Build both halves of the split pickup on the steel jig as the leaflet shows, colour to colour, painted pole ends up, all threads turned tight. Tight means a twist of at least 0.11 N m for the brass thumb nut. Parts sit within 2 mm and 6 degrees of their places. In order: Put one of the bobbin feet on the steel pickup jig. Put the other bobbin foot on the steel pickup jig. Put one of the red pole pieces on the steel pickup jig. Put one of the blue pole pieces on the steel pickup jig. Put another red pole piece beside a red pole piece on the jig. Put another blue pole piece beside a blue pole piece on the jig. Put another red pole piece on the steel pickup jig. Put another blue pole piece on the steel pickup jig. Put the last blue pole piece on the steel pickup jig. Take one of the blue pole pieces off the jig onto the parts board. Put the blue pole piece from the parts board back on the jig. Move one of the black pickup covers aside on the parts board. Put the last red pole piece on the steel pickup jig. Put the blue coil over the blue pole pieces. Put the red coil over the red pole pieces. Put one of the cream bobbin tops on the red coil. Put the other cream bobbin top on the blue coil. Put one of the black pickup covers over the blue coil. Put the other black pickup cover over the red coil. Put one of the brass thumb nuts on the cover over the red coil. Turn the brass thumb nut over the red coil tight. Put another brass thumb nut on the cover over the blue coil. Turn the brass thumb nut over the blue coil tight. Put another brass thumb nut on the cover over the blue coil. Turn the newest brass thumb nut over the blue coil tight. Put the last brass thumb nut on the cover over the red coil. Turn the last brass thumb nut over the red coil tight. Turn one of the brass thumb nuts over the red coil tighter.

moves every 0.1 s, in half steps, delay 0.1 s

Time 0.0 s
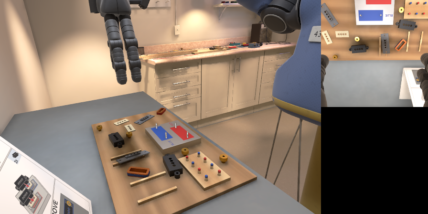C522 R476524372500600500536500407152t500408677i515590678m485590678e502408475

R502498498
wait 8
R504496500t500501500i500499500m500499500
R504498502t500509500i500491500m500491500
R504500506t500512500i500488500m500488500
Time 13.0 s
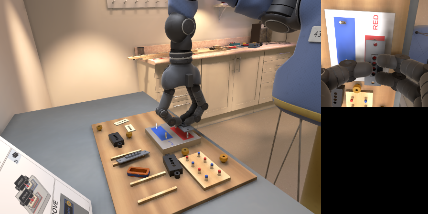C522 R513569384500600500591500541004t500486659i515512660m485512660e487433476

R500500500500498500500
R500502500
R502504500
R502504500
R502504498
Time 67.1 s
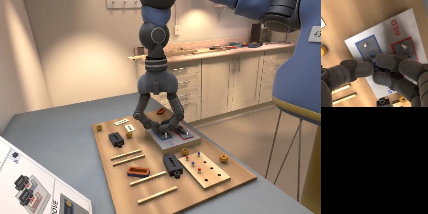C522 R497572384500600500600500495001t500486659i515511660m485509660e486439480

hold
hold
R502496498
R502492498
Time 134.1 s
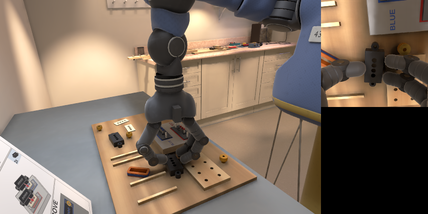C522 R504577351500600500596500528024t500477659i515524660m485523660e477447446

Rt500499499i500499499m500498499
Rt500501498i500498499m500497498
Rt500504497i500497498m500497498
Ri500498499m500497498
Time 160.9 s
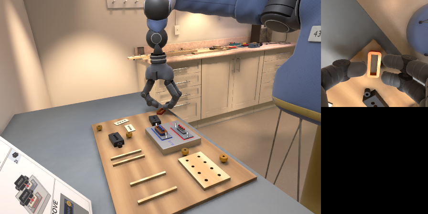C522 R497576438500600500594500465023t500477659i515522660m485522660e513463539

R502508498
R502508498
R502506498
hold
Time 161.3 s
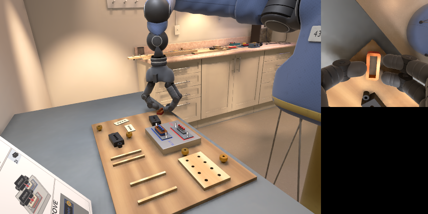C522 R497578437500600500594500465023t500477659i515522660m485522660e512464539

hold
Rt500504500i500496500m500497500
Rt500506500i500495500m500495500
Ri500495500m500495500
Rt500504500i500494500m500495500
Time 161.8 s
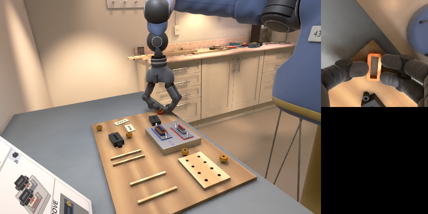C522 R497578437500600500594500465016t500481659i515518661m485519660e512465539

Rt500499499i500498499m500499499
Rt500501498i500497498m500498498
Rt500504497i500496497m500497498
Rt500505497
Rt500506497i500496498m500496499
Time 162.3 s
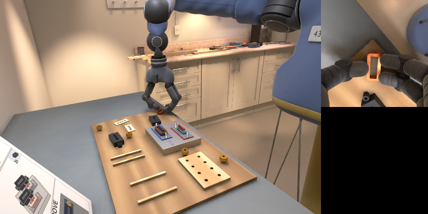C522 R497578437500600500594500465015t500480659i515517661m485518660e512465539

hold
hold
R502494500
R502488500
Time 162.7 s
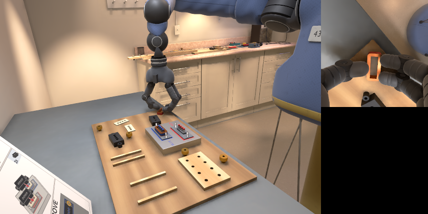C522 R497578437500600500594500465015t500480659i515517661m485518660e512465539

R504482498
R504476496e508490506
R505468486500496502500e502482496
R509462472500488502500
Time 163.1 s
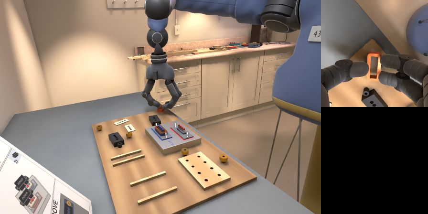C522 R497573436500600500594500466015t500480659i515517661m485518660e513461539

R521464443502476504500
R526466415502466508500e451450430
R533472393500456508500e442448407
R537478384498450508500e441454395
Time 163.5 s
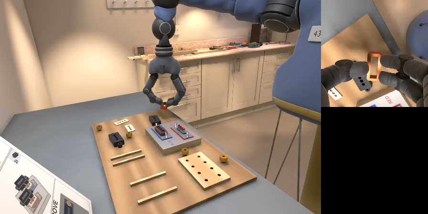C522 R501567423495600500599505486015t500480659i515517661m485518660e506454528

R537486384498450508500e443464391
R537492386496452508500e451472394
R535496397494456506500e462482408
R528500415494462506500e471494429
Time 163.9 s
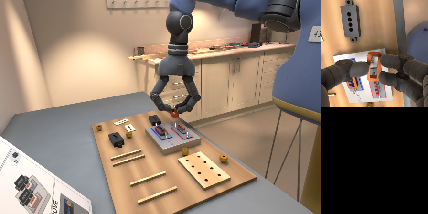C522 R509565398490599496597511523015t500480659i515517661m485518660e492443501

R519504439496472504500e478504453
R514506459496482502500e485512475
R509506478e492514496
R504506494498498500500e498514508
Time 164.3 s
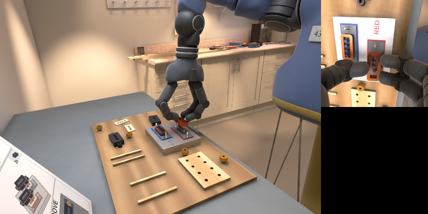C522 R512566385489599492591514540015t500480659i515517661m485518660e487441485

hold
R502498498
hold
hold
hold
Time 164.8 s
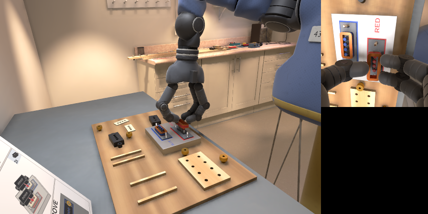C522 R512567385489599491591514540015t500480659i515517661m485518660e486442485

R502502500500498500500
R502508500500496500500
R504510500
R504508500
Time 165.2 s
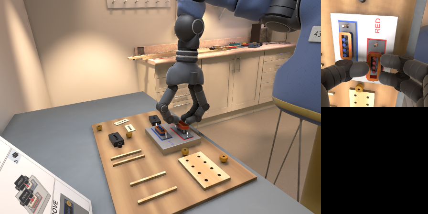C522 R512569385489599491590514542015t500480659i515518661m485518660e486443485

R504508500
R504508500
R502506500
R502502498
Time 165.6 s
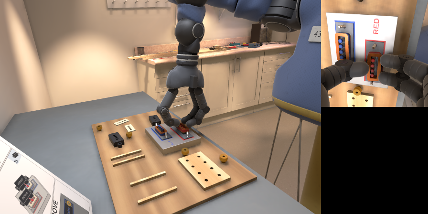C522 R513571385489599491590514542015t500480659i515518661m485518660e485445485

R502498496
R500498492
R500500494504500496500
R500500496508500490500
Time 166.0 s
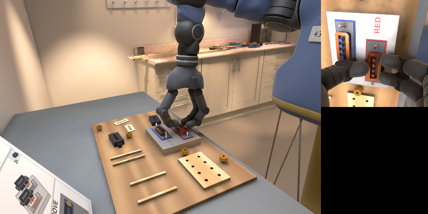C522 R512572385490599492590512542015t500480659i515518661m485518660e484445483

R500500498511500488500
R500500498511500488500
R500500498506500490500
R502500500504500494500
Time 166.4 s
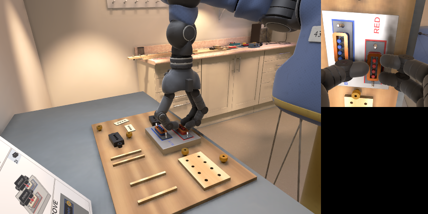C522 R512572384498600499591502542015t500480659i515518661m485518660e483445480

Re500500500
hold
R502498498
hold
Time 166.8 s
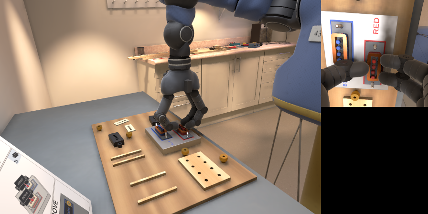C522 R512573385500600500591500542015t500480659i515518661m485518660e483445479

hold
Rt500504498i500497498m500497498
Rt500501499i500499499m500499499
Rt500499500i500501500m500501500
Rt500498500i500502500m500502500
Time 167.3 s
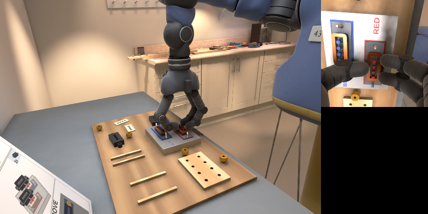C522 R512573385500600500591500542015t500480659i515518660m485518660e483445480

Rt500497500i500503500m500503500
Rt500498500i500503500m500503500
hold
hold
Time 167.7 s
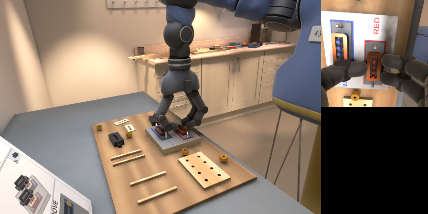C522 R512573385500600500591500542021t500477659i515520660m485521660e483445480

hold
R502494498
R504488498
R504484498
R500480500t500498500i500502500m500502500
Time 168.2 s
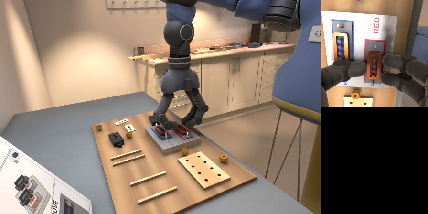C522 R512571385500600500591500542021t500477659i515521661m485521660e483445480

R488480507
R471482515
R451488524e516502549
R432492533
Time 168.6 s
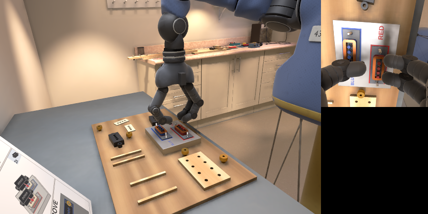C522 R507568387500600500591500543025t500476659i515523661m485523660e485443484

R416494540
R408500544
R406508546e516520551
R410514542
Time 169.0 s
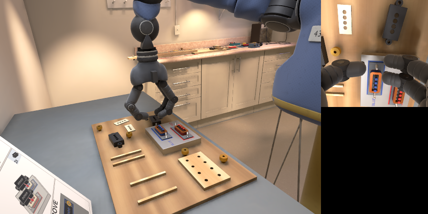C522 R488568396501600500591499543025t500475659i515523661m485523660e489446497

R426518535
R443522527
R463526518
R482526509500498502500
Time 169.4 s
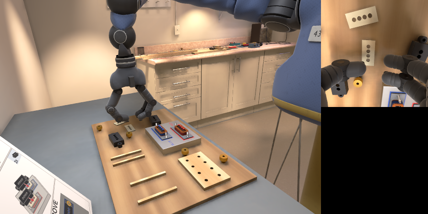C522 R472573404501600500591499542025t500475659i515523661m485523660e491451504

R494518502
R502508498
hold
hold
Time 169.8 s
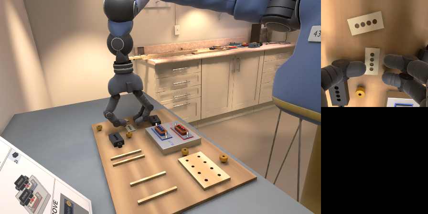C522 R471577405500600500590500543025t500475659i515523661m485523660e490454504

R502498500
hold
hold
R500500498
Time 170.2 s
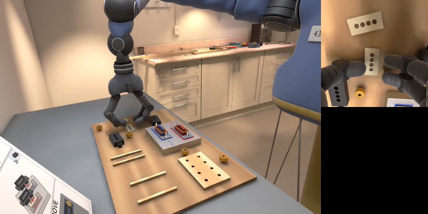C522 R471577405500600500590500543025t500475659i515523661m485523660e490454504

R498504500
R498508500e498502496
R500508498
R502508498
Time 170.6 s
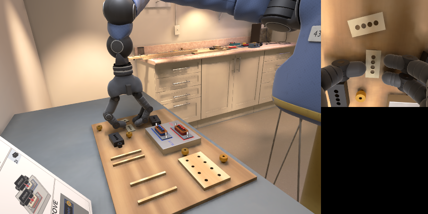C522 R470579405500600500590500543025t500475659i515523661m485523660e490454504

R504506498
R502504500
R502502498
hold
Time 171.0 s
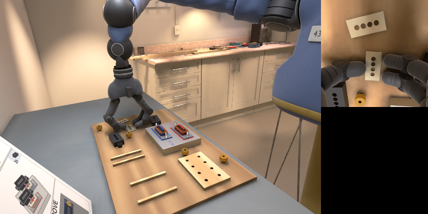C522 R470581405500600500590500543025t500475659i515523660m485523660e489455503

hold
Rt500506500i500495500m500495500
hold
Rt500505500i500495500m500495500
Rt500499500i500499500m500499500
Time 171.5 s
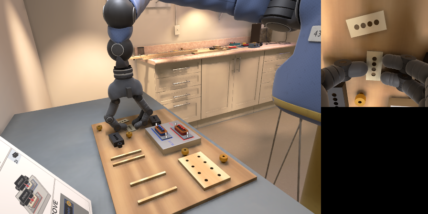C522 R470581405500600500590500543018t500479659i515520660m485520660e489455503

Rt500501498i500498499m500498499
Rt500503497i500497498m500497498
Rt500503498i500498499m500498499
Ri500497499m500497499
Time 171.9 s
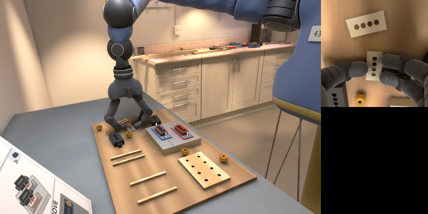C522 R470581405500600500590500543018t500479659i515519660m485519660e489455503

Rt500504498
Rt500505498i500496499m500496499
Ri500496498m500496498
R502496500
R502490500
R504480498
R510470494
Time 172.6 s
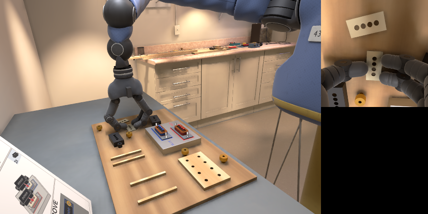C522 R470580405500600500590500543017t500479659i515519660m485519660e490454504

R523462489
R545456478
R568456467
R588466456e494474464
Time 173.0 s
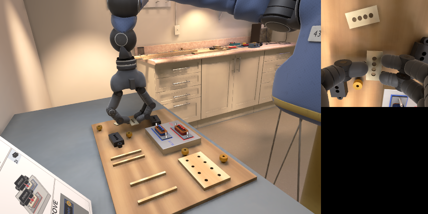C522 R475573402500600499590500543017t500479659i515519660m485519660e491451503

R600476450502502500500e488472453
R602484449e484478447
R598492450e482486447
R586498458e482496449
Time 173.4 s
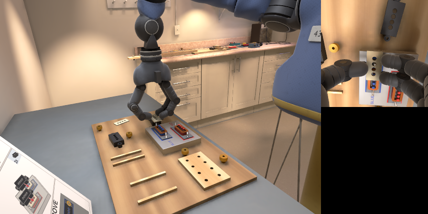C522 R495567392499600500591501542017t500479659i515519660m485519660e488444493

R572504465e484498455
R551508474e487502467
R535510484e491508482
R518510493e494512496
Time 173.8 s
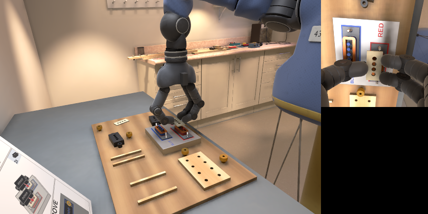C522 R511568385499600500591501542017t500479659i515519660m485519660e484442479

R506508496
hold
hold
hold
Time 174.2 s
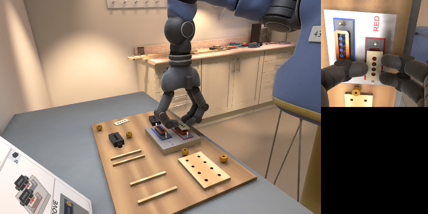C522 R512570384500600500591500542017t500479659i515519660m485519660e484443479

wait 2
R502500500
R502502500
R502502498
R504502498
